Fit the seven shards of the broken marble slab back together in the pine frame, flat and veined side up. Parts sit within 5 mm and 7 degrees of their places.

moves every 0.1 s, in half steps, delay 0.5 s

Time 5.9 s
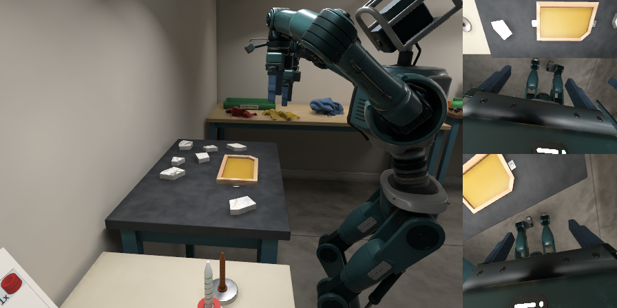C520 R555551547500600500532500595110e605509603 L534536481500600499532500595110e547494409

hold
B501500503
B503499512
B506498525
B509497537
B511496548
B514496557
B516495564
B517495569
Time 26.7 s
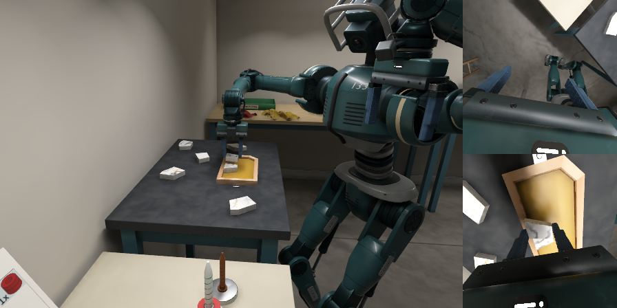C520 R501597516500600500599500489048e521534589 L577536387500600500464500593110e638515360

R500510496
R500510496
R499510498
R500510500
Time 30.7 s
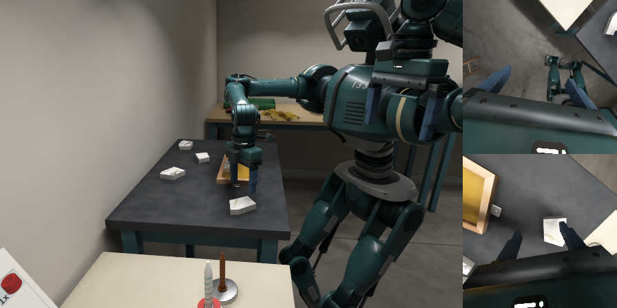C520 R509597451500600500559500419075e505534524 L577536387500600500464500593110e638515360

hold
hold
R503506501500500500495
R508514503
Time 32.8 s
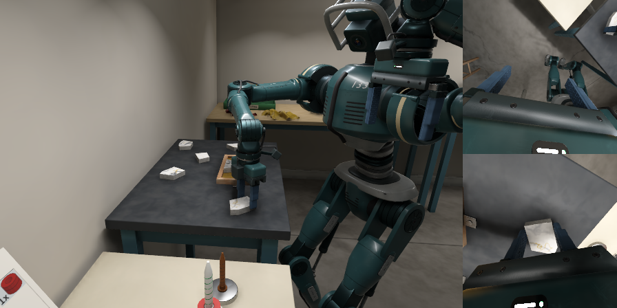C520 R512606442500600500550500413053e507539517 L577536387500600500464500593110e638515360

R498476505
R500466513500496500500
R499460534500488500500
R495460558500482500500
R492470584500476500500
R492480602502468499500
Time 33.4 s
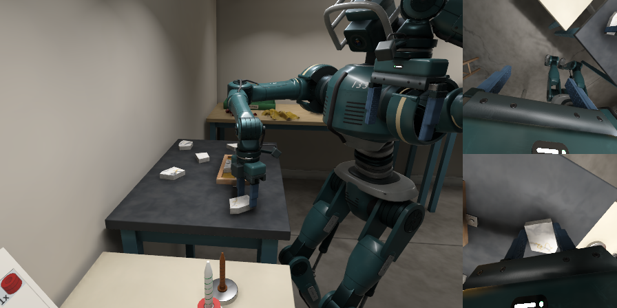C520 R512604442500600500550500413053e507538517 L577536387500600500464500593110e638515360

R492490611502464499500
R492496615502464499500
R492498615500464500500
R490500616500464500500
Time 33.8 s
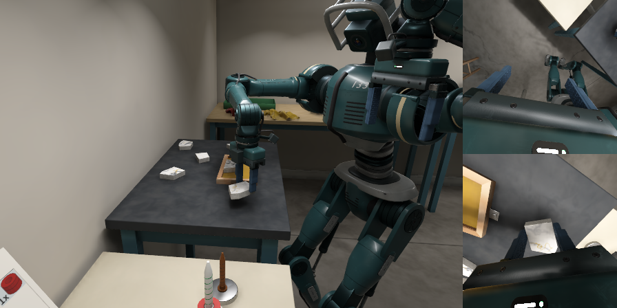C520 R511596452500600499558500419053e505534526 L577536387500600500464500593110e638515360

R490500616502464499500
R491500614501464497500
R490500612501464497500e554498605
R491500614500464500500e565498600
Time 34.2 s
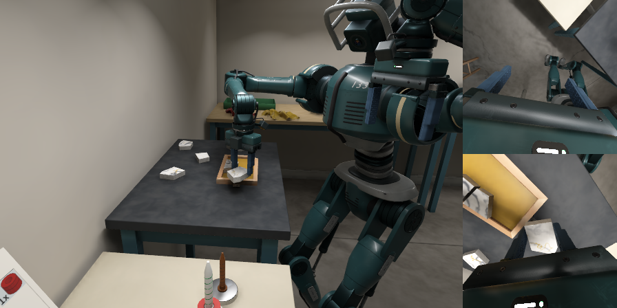C520 R509594476500600500578500437053e504532549 L577536387500600500464500593110e638515360

R492500611500464500500e572506596
R492500606500466500500e576510585
R492500589500472500500
R493502568502478499500
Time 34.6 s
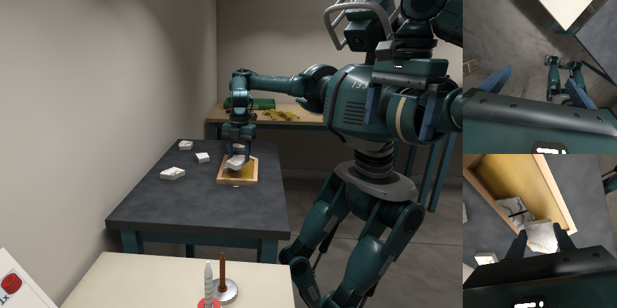C520 R506594502500600500592500461053e512533575 L577536387500600500464500593110e638515360

R495504540503486501500
R498508519501494502500
R499510507500498500500
R499508503
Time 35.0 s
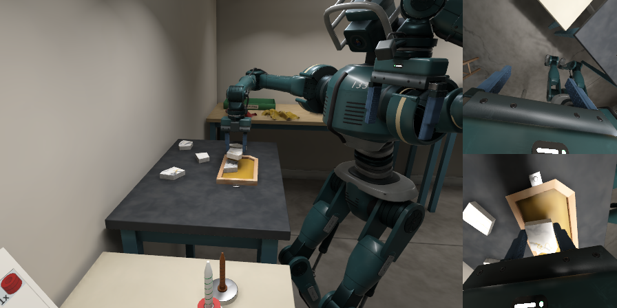C520 R504594526500600499599500486053e527533596 L577536387500600500464500593110e638515360

R500506500
R502504499
hold
R500500500
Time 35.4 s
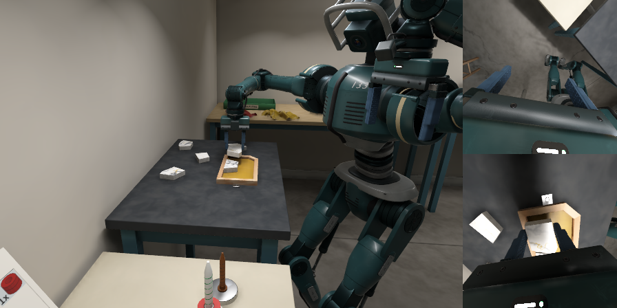C520 R503596534500600500600500495053e535535603 L577536387500600500464500593110e638515360

hold
hold
R500502500
R500506500
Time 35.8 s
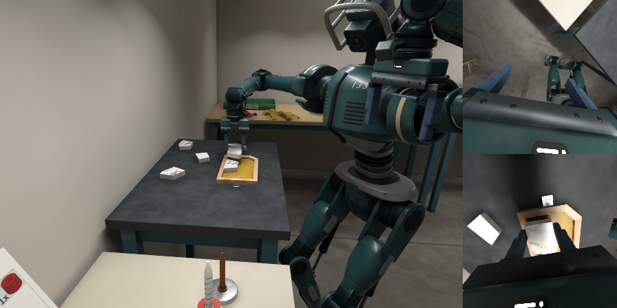C520 R503597534500600500600500495053e535535603 L577536387500600500464500593110e638515360

R500508500500498500500
R500510500
R500510500
R497508499
R497508499
R500510500
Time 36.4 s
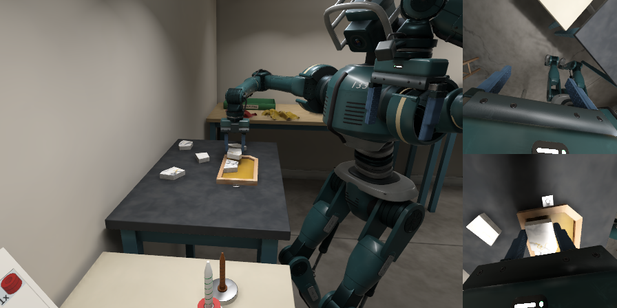C520 R503598534500600500600500495053e535535603 L577536387500600500464500593110e638515360

R500510500
R500510500
R500510500
R500508500
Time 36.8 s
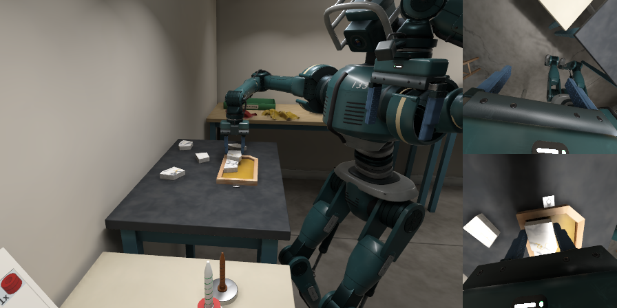C520 R503600534500600500600500496053e535536602 L577536387500600500464500593110e638515360

R500504500
R500504500
hold
hold
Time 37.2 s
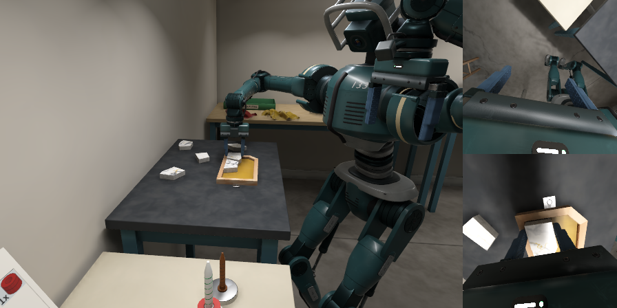C520 R503602534500600500600500496053e535536602 L577536387500600500464500593110e638515360

R500500500500500500510
R500500500500500500507
hold
hold
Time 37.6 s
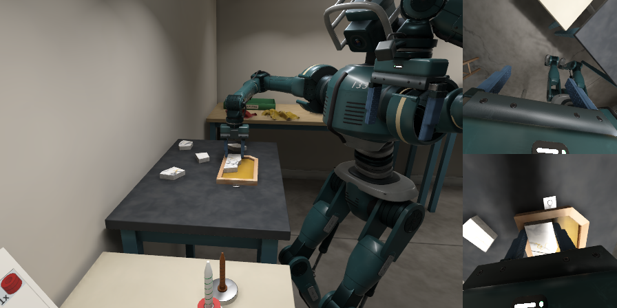C520 R503604534500600500600500496053e535536602 L577536387500600500464500593110e638515360

hold
hold
R500496500
R500490500
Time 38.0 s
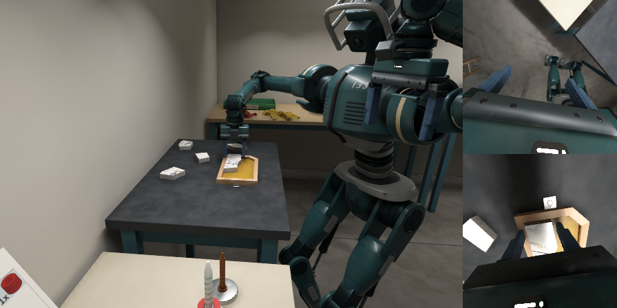C520 R503604534500600500600500496060e534536602 L577536387500600500464500593110e638515360

R496480504500498500500
R487472511500492500540
R467470523500480500540
R448472539500468500540
R429480555500458500536
R414488565500450500500
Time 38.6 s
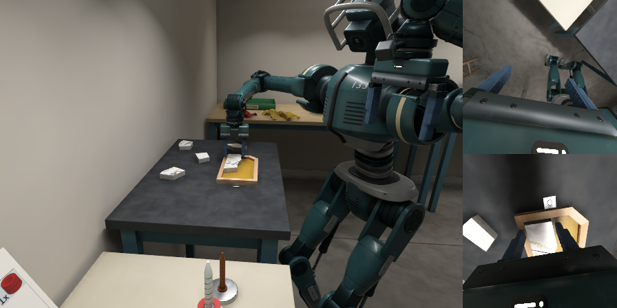C520 R503603534500600500600500496060e535536602 L577536387500600500464500593110e638515360

R409496569500446500500
R407500570500442500500
R406502571501442502500e476494483 Le500502500
R406506571501442502500e471492477
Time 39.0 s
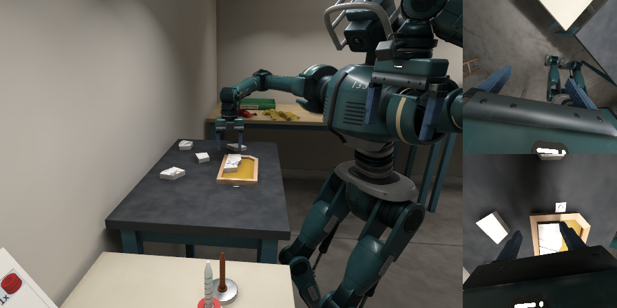C520 R496597539500600500599500510080e536535603 L577536387500600500464500593110e638515360

R406508571501444502500
R411514568501446502500
R425514557501456502500
R443512544501466502500
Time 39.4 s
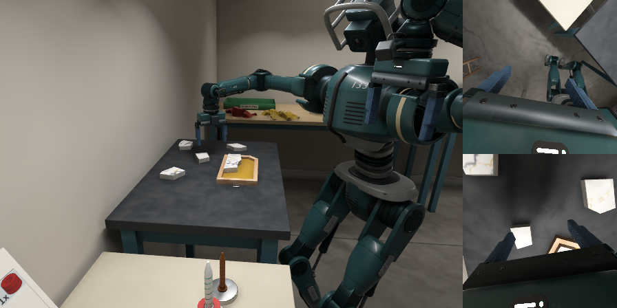C520 R476595554501600499587500549107e535535602 L577536387500600500464500593110e638515360

R464508527502478504500
R482506513503488501500 L500500500
R493502504
hold
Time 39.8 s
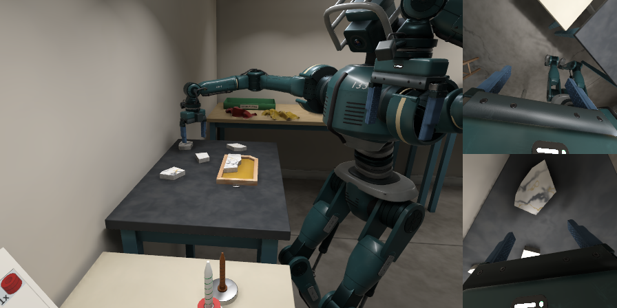C520 R456597569501600499560500580107e527535596 L577536387500600500464500593110e638515360

R499500498501500502500
hold
R500500500
hold
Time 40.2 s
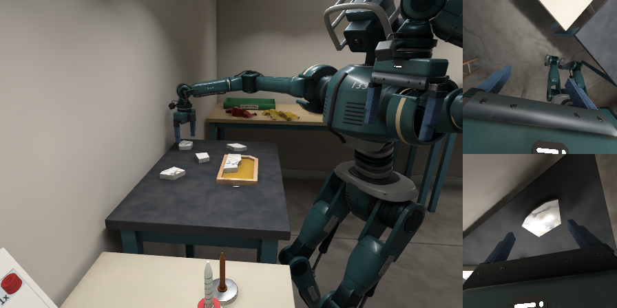C520 R448599576501600499544500590107e522536590 L577536387500600500464500593110e638515360

R500502500500500500496
R499506503
R500512504
R502518504
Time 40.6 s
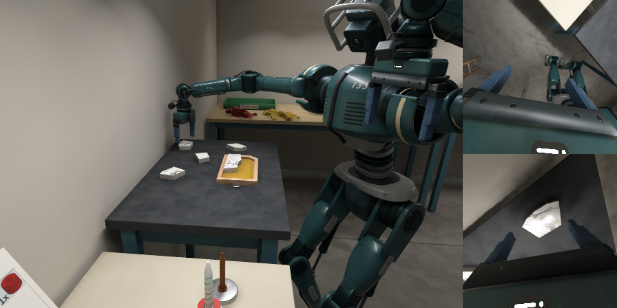C520 R448599575500600500544500590107e522536590 L577536387500600500464500593110e638515360

R503522505
R502522504
R501518502500500500490
R500512500
R500508500
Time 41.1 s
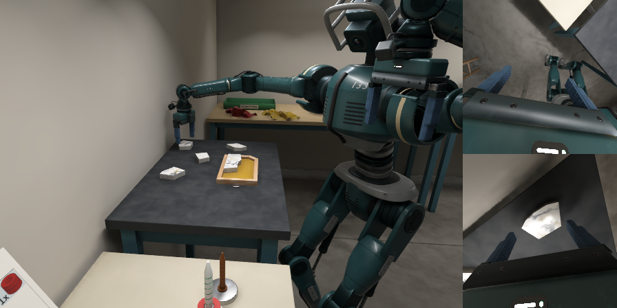C520 R448600576500600500544500590103e522536590 L577536387500600500464500593110e638515360

hold
hold
R500500500500500500490
hold
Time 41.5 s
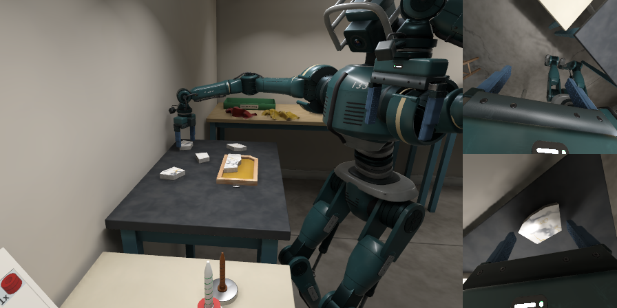C520 R448605577500600500544500590102e522538590 L577536387500600500464500593110e638515360

hold
hold
R500500500500502500496
hold
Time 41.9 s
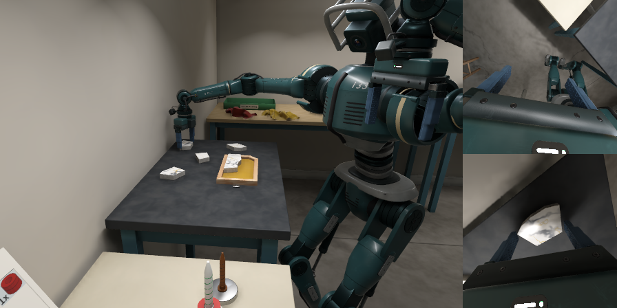C520 R448606577500600500544500590093e522538590 L577536387500600500464500593110e638515360

R500500500500500500500
hold
hold
hold
hold
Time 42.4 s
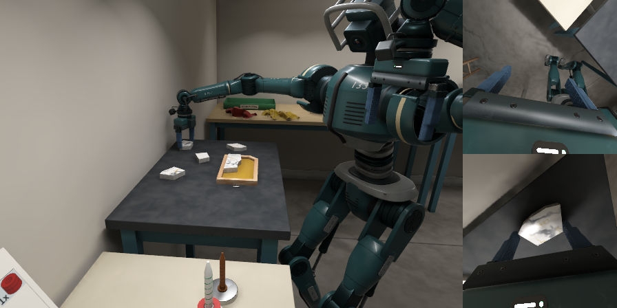C520 R448606577500600500544500590087e522538590 L577536387500600500464500593110e638515360

R500494500
R499488498
R502476495
R510466488
R527462473
R543464456
R559472435
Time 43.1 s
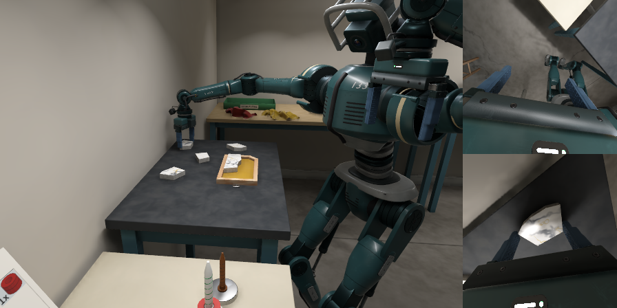C520 R448605577500600500544500590087e522538590 L577536387500600500464500593110e638515360

R572480420
R580490414499502498500
R583496410e517494512
R583498410e507494505
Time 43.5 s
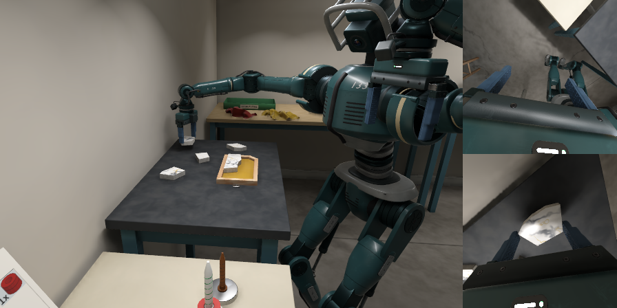C520 R452598572500600500544500590087e524536592 L577536387500600500464500593110e638515360

R583500410e500496500
R584500412499502498500e492498493
R583500410e484496486
R583500410
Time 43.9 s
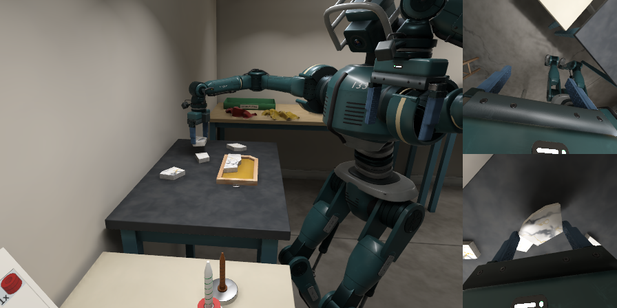C520 R468594555500600501545500589087e530535598 L577536387500600500464500593110e638515360

R583500410
R580500414499502498500
R576498418
R564500431
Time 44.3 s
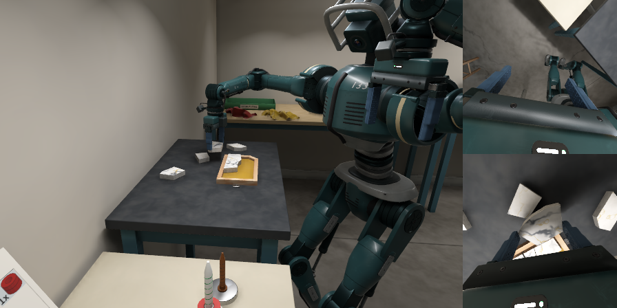C520 R486594536499600501546500589087e530534598 L577536387500600500464500593110e638515360

R549502447e469492460
R529504468
R514508484
R506510495
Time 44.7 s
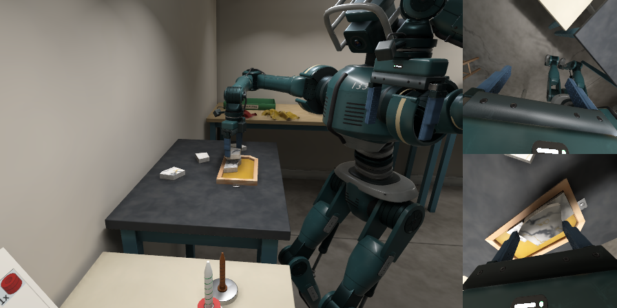C520 R504594517500600501547500588087e523533592 L577536387500600500464500593110e638515360

R501508497
R500506500
R500504500
R500502500
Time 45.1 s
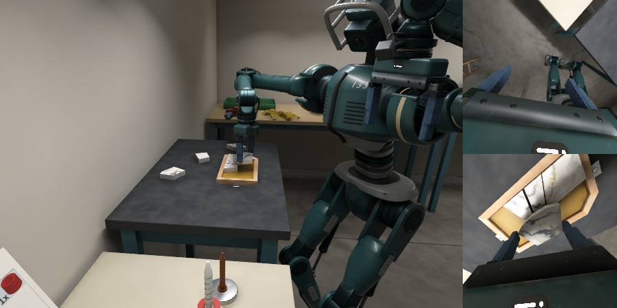C520 R513595507500600500547500588087e517532583 L577536387500600500464500593110e638515360

hold
hold
R500500500
R503504501
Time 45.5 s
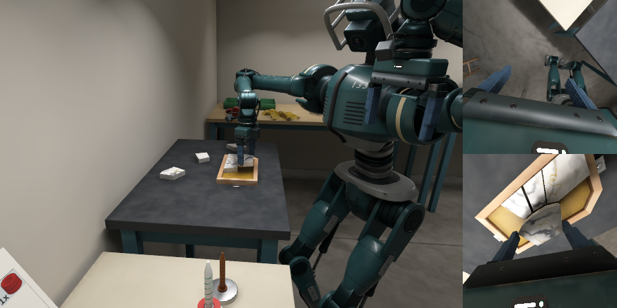C520 R514597507500600500547500588087e516533582 L577536387500600500464500593110e638515360

R503506501
R503508501
R501510502
R499510503
R498508505
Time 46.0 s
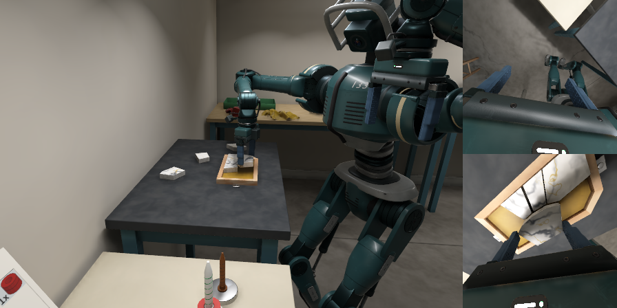C520 R514597507500600500547500588087e516533582 L577536387500600500464500593110e638515360

R497508504
R499510503
R500512500
R500510500
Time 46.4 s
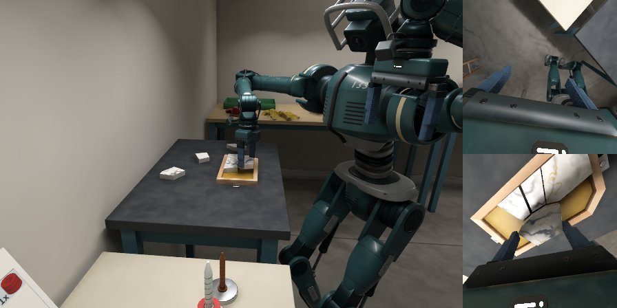C520 R514600507500600500547500589087e516534582 L577536387500600500464500593110e638515360

R500506500
R500506500
hold
R500504500
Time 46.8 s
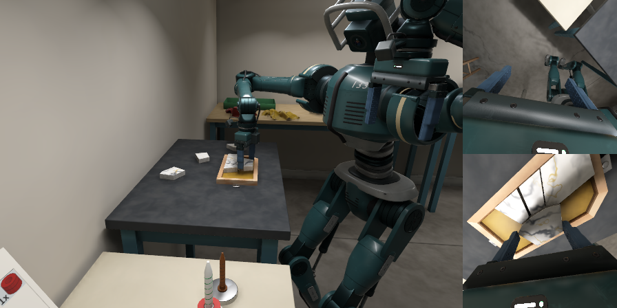C520 R514602508500600500547500588087e516535583 L577536387500600500464500593110e638515360

R500500500
hold
hold
hold
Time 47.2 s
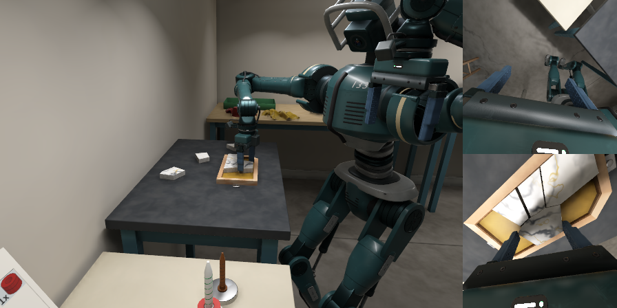C520 R514604507500600500547500588087e516536582 L577536387500600500464500593110e638515360

hold
hold
R500500500500500500510
R500500500500500500506
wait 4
R500496500
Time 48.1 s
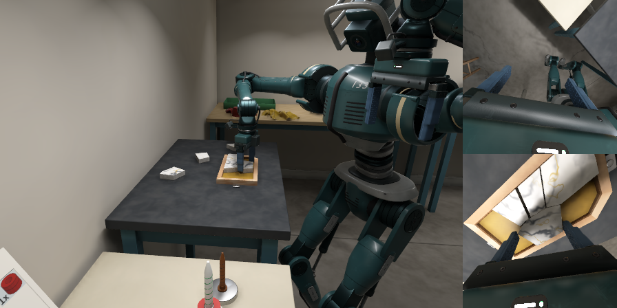C520 R514604507500600500547500588094e516536582 L577536387500600500464500593110e638515360

R500490500
R499480507
R498472519500498500487
R497470539500494500500
R495474563500490500500
R492482584500486500500
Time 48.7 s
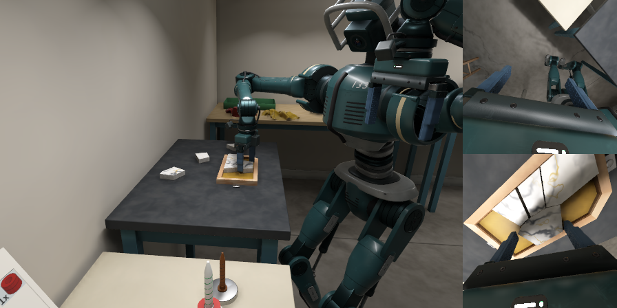C520 R514603507500600500547500588093e516536582 L577536387500600500464500593110e638515360

R489490599500484500500
R490496605500484500500
R490500605500484500500
R489504604500484500500
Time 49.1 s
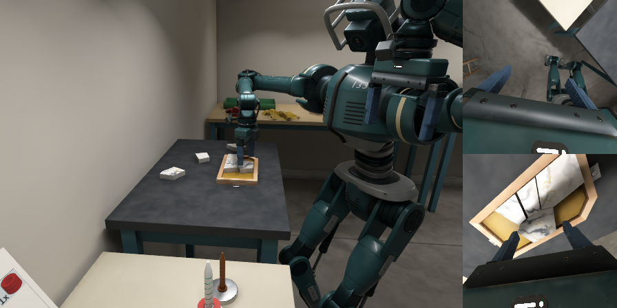C520 R513598512500600500545500589083e520534587 L577536387500600500464500593110e638515360

R488506606500484500500
R488508606501484502500
R489512599503484501500e574510519
R491514582502486499500
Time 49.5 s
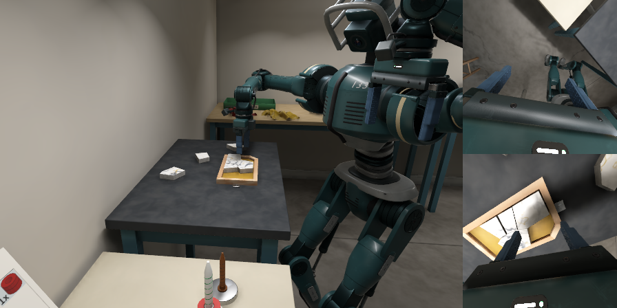C520 R511595533500600500534500594080e538535604 L577536387500600500464500593110e638515360

R491512563500490500500
R495508540500494500500
R498502519
R499500507
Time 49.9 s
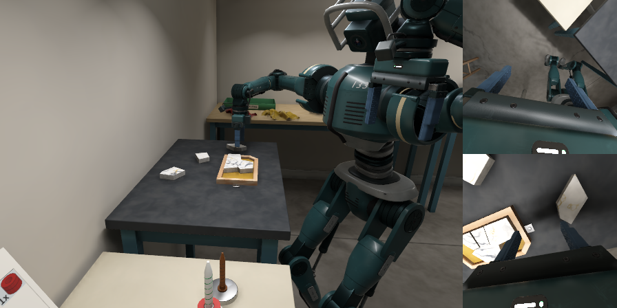C520 R509596554500600499524501597080e559536614 L577536387500600500464500593110e638515360

hold
hold
R501502502503500501497
R500506504
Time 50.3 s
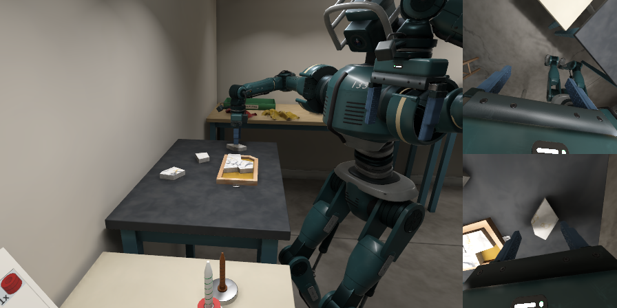C520 R507599571500600499515501599080e568537616 L577536387500600500464500593110e638515360

R497510508500502500500
R497512513500504500500
R498516510500504500500
R498518505
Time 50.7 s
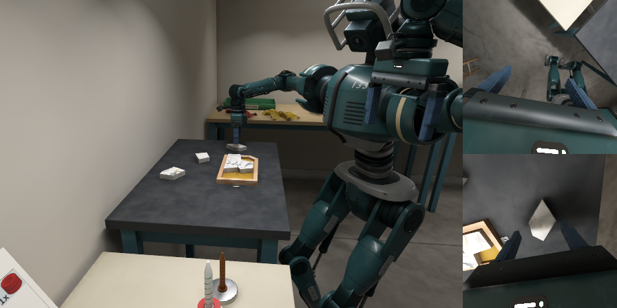C520 R506599572500600500515500599080e568537617 L577536387500600500464500593110e638515360

R499516503
R500514500500500500490
R500510500
R500506500
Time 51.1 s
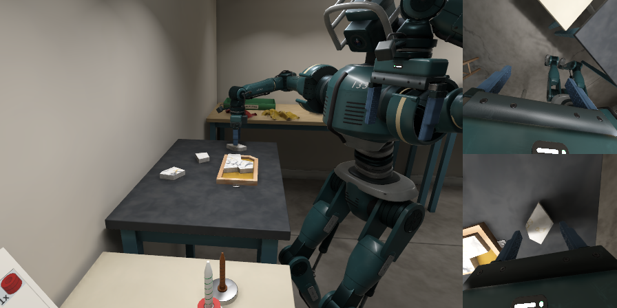C520 R506601574500600500516500599077e569537617 L577536387500600500464500593110e638515360

hold
hold
R500500500500500500489
hold
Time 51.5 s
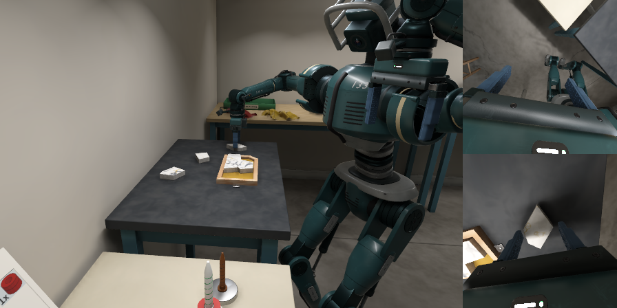C520 R506605575500600500517500599067e568537617 L577536387500600500464500593110e638515360

hold
hold
hold
hold
